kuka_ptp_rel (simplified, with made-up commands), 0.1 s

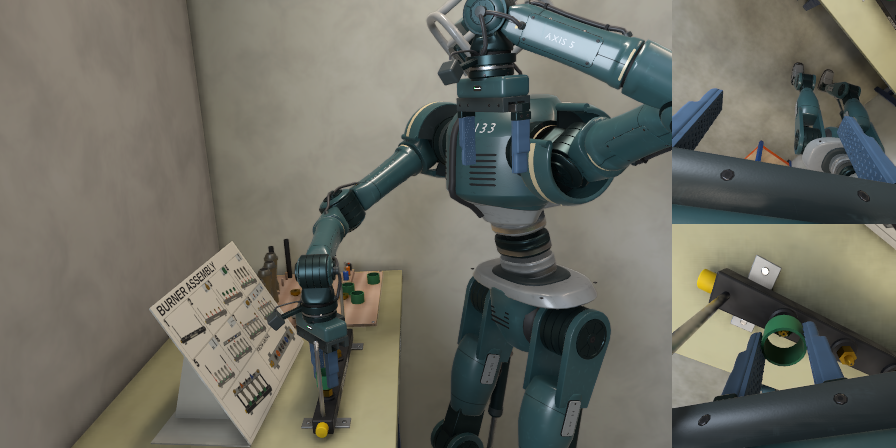R joints 65 -4 -82 56 -116 84 49, 495 59 69, 0 0 -100, 18 -98 0, 36. L joints 146 71 -103 119 127 -115 54, 289 308 475, 1 0 -100, 0 -100 0, 110. Torso joints 478. Base. Camera 842 1045 615, -36 -90 -24, -92 39 -8

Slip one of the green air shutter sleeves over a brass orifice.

R: PTP_REL {A1 -0.49, A2 -0.28, A3 -0.29, A4 -0.92, A5 -0.22, A6 -0.77, A7 -0.41}
R: GRIP(0.0)
